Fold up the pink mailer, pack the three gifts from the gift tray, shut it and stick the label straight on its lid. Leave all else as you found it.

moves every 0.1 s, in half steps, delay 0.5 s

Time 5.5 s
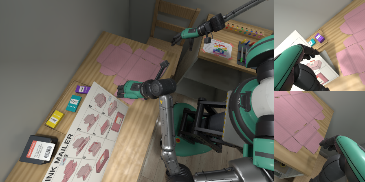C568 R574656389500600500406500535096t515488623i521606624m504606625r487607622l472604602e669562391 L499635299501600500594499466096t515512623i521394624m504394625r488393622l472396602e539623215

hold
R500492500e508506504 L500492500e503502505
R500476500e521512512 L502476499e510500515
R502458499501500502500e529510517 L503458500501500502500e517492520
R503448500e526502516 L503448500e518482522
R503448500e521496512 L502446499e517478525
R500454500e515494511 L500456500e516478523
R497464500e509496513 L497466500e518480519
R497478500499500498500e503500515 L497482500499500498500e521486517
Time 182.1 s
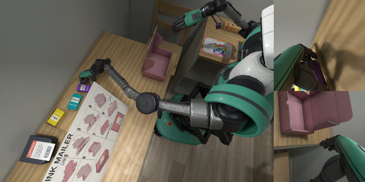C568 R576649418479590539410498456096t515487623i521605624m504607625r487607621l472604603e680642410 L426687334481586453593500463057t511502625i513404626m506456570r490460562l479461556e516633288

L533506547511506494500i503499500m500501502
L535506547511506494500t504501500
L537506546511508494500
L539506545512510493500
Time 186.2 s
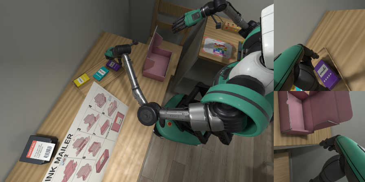C568 R576649418479590539410498457096t515487623i521605624m504607625r487607621l472604603e680642410 L468670370496600496568500427062t515507624i515404627m506457575r490459564l478461558e519641278

Lt500502500i503492498m499494525r500503515l501503508
L500500500t500504499i505492498m498470544r498485543l500497531
Lt500504499i503495499m499445543r497451553l496470547
Li501499500m502447525r497437538l492441536
Lm498465506r499448512l492444514
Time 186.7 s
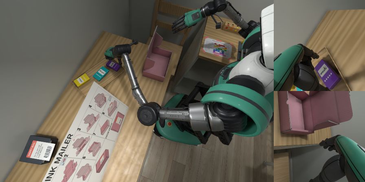C568 R576649418479590539410498457096t515487623i521605624m504607625r487607621l472604603e680642410 L468670370496600496569500427062t515507624i515404627m506457575r490460566l479461560e519641278

Lm499484499r500476500l497463495
Lr500490498l500486494
L494500496499500503500t500497501i500503501m499505500r500503499l501503501
L475502486494502507500t500491501i500509501m500512500r500510499l501505503
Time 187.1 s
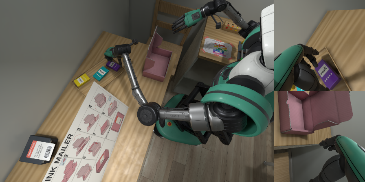C568 R576649418479590539410498457096t515487623i521605624m504607625r487607621l472604603e680642410 L468670370496600496569500427090t515511623i520394624m505418625r488433619l477447602e519641278

L451504474489502511500t500489501i500512501m500512500r500511500l500507503
L429504459485502516500t500494500i500505500m500504500r500505500l500502501
L414506449482502520500t500495500i500504500m500503500r500503500l500501501
L409506447481502522500t500494501i500503500
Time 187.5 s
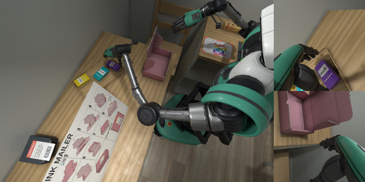C568 R576649418479590539410498457096t515487623i521605624m504607625r487607621l472604603e680642410 L468670370496600496569500427096t515512623i521394624m504394625r487395622l472398604e519641278

L407508448481502522500t500498500i500501500m500501500r500501500
L407508446481502522500t500496500i500501500m500501500r500501500
L407508446481502522500t500486500i500507501m500504500
L409508447481502522500t500499500i500501500m500501500
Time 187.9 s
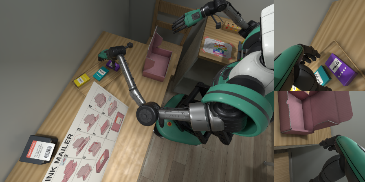C568 R576649418479590539410498457096t515487623i521605624m504607625r487607621l472604603e680642410 L456671363487598487568499426082t515502624i521405625m504406625r487406622l473407608e517639277

L418508452483502522500t500504500
L435506463486502518500
L454504475490500512500i500499500m500499500
L476502488
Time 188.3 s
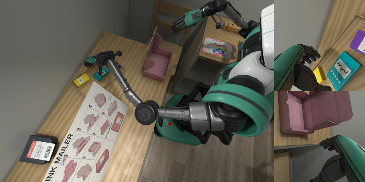C568 R576649418479590539410498457096t515487623i521605624m504607625r487607621l472604603e680642410 L435673351472592474567499425074t515497625i521407625m504408625r487407621l472406607e515635278

hold
L502500499501500502500
hold
hold
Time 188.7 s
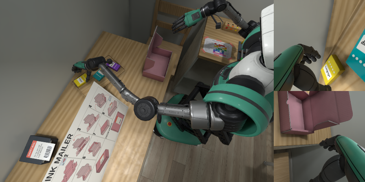C568 R576649418479590539410498457096t515487623i521605624m504607625r487607621l472604603e680642410 L419674341460584464566499425074t515498625i521408626m504409625r487408621l472406607e514631282

L494514502500502500500
L492530501500504500500
L492534501
L493528498
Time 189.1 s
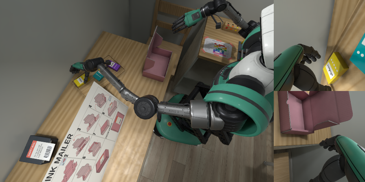C568 R576649418479590539410498457096t515487623i521605624m504607625r487607621l472604603e680642410 L417674340458583463566500425075t515498625i521408626m504408625r487408621l472406607e514630283

L497522499
L500518500
L500510500
L502502499
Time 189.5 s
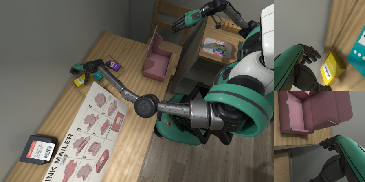C568 R576649418479590539410498457096t515487623i521605624m504607625r487607621l472604603e680642410 L416678340457583463565500424075t515498625i521408626m504408625r487408621l472406607e515631284

L506500493
L512500487
L513500482
L513502484
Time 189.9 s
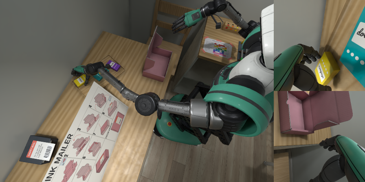C568 R576649418479590539410498457096t515487623i521605624m504607625r487607621l472604603e680642410 L415683340457583464565500424075t515498625i521408626m504408625r487408621l472406607e516632287

L508504488i501504500
L504508494
L501510497i501505500
L502512499i501505500
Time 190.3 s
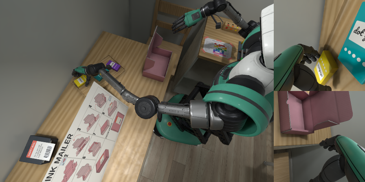C568 R576649418479590539410498457096t515487623i521605624m504607625r487607621l472604603e680642410 L417683339457583464565500424076t515498625i521406625m504408625r487408621l472406607e515633284

Li501506501
Li502506501
hold
Li503507501
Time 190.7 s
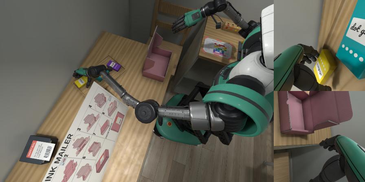C568 R576649418479590539410498457096t515487623i521605624m504607625r487607621l472604603e680642410 L418684337457583464565501424076t515498625i520406625m504408625r487408621l472406607e516635279

L501508497
L499500498i503507501
L502494499e496490500
L504494499i502507501
L505496496
L510500492
L512500487
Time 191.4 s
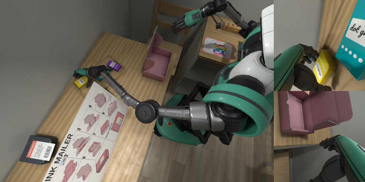C568 R576649418479590539410498457096t515487623i521605624m504607625r487607621l472604603e680642410 L418684337456583465565502424076t515498625i520406625m504408625r487408621l472406607e516635279

L510502488i500502500
L507504491i500501500
L504510494
L503512497i500502500
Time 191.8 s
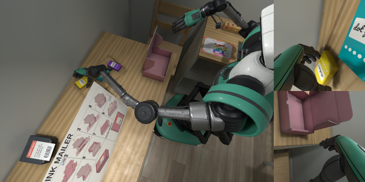C568 R576649418479590539410498457096t515487623i521605624m504607625r487607621l472604603e680642410 L418683337457583464565500424073t515498625i522411626m504408625r487408621l472406607e515634278

L501512497i500502500
hold
hold
hold
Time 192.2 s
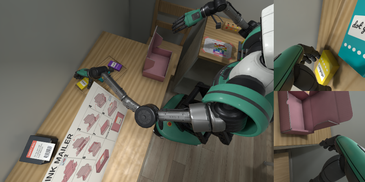C568 R576649418479590539410498457096t515487623i521605624m504607625r487607621l472604603e681642410 L420683335457583464565501424074t515498625i522410626m504408625r487408621l472406607e515635274

L499506496503500501500t500497500m500505500r500505500l500510502
L499504498506500504500i501501501
L497502499504500505500t500497500m500505500r500505500l500508501
L494502502t500497500i501501500m500505500r500505500l500505500
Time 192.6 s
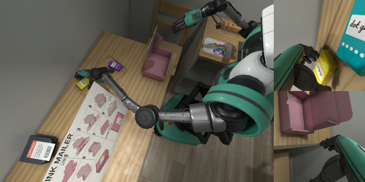C568 R576649418479590539410498457096t515487623i521605624m504607625r487607621l472604603e681642410 L421684335456583464565501424075t515498625i520408625m504408625r487408621l472406607e516636274

L493500505t500497500i501499500m500505500r500505500l500504500
L494500507t500497500i500498500m500505500r500505500l500505500
L494502507t500497500i500497500m500505500r500505500l500505500
L496502506t500496500m500505500r500505500l500504500
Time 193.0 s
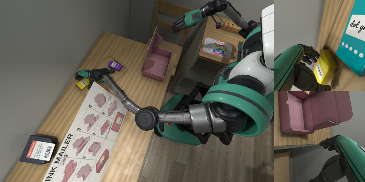C568 R576649418479590539410498457096t515487623i521605624m504607625r487607621l472604603e680642410 L421684335454583467564505424070t515496625i520409626m504413625r487412621l472415609e516637272

L497498503t500496500i500499500m500505500r500505500l500505500
L499496503t500496500m500505500r500505500l500505500
Lt500501500m500505500r500505500l500505500
Lt500497499i500502500m500501499r500497500l500492500
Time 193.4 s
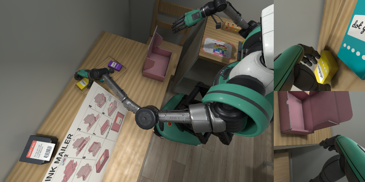C568 R576649418479590539410498457096t515487623i521605624m504607625r487607621l472604603e680642410 L420684336454582467564506424064t515493625i521409626m504418625r487418621l472421609e516637273

Lt500489499i500505500m500502499l500490500
Lt500481498i500509501m500503499
Lm500505499
Lt500484498i500508500m500512498r500501500l500501500
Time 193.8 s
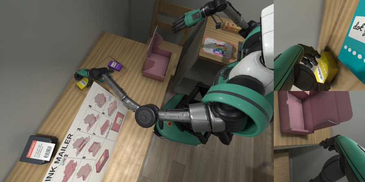C568 R576649418479590539410498457096t515487623i521605624m504607625r487607621l472604603e680642410 L419684337454583467564505424060t515490625i521407626m504423626r487424622l472427609e516636275

Lt500486497i500507499m501510498r500504500l500504500
L499502498503500503500t500486498m501511498
L501500497508500505500t500485497m501512498r500504500l500504500
hold
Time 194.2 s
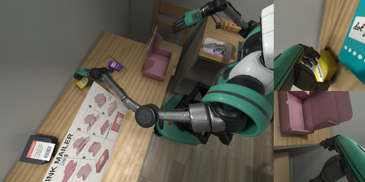C568 R576649418479590539410498457096t515487623i521605624m504607625r487607621l472604603e680642410 L419684337454582467564505424052t516484624i521412626m504421626r487421621l472418609e516636275

hold
hold
hold
hold
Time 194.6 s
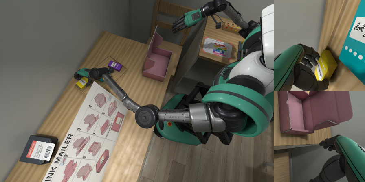C568 R576649418479590539410498457096t515487623i521605624m504607625r487607621l472604603e681642410 L419684337452582468564508424048t516482624i521415626m504422626r487424622l472422609e516637274

L500496500
L502494499
L509494496
L516496492
L520498490
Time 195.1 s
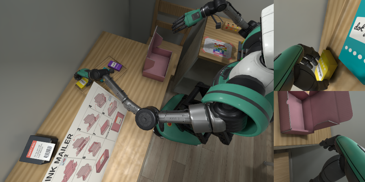C568 R576649418479590539410498457096t515487623i521605624m504607625r487607621l472604603e680642410 L419684337452582470564510424048t516482624i521415626m504422626r487426622l472424609e516637272

L521502492
L513504495
hold
L500502500
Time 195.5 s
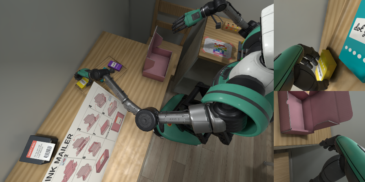C568 R576649418479590539410498457096t515487623i521605624m504607625r487607621l472604603e680642410 L420683336452582470564510424048t516482624i521415626m504422626r487426622l472424609e516637271

hold
hold
hold
hold
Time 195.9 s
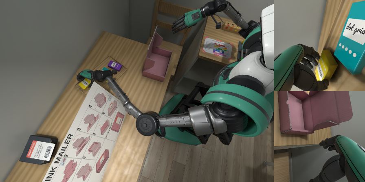C568 R576649418479590539410498457096t515487623i521605624m504607625r487607621l472604603e680642410 L423683335452582470564510424048t516482624i521415626m504422627r487426622l472424609e517639267

hold
L500502500
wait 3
L501502497t501492499i500503500m500506498
Lt501500500i501500500m500501500
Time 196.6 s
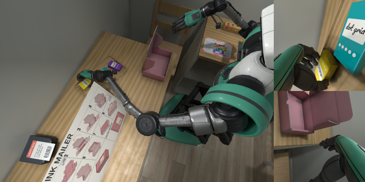C568 R576649418479590539410498457096t515487623i521605624m504607625r487607621l472604603e680642410 L423683335452582470564510424048t516482624i521415626m504422627r487426622l472424609e517639267

L500500496t500501500i500499500m500499500r500499500l500499500
L499500498t500502500i500498500m500498500r500498500l500498500
L498504501496500495500t500502500i500498500m500497500r500497500l500497500
L497508503491500493500t500503500i500497500m500496500r500496500l500496500
L496510506488500492500t500508500i500495500m501490500r500490500l500490500
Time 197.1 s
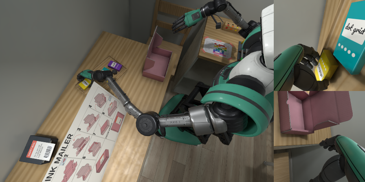C568 R576649418479590539410498457096t515487623i521605624m504607625r487607621l472604603e680642410 L424684335452582470564510424049t516482624i521415626m503422626r487426622l472424609e517639267

L496514506490500491500t499507500m501490500
L497512503493500492500
Lm502497499
Li501497499m501502499
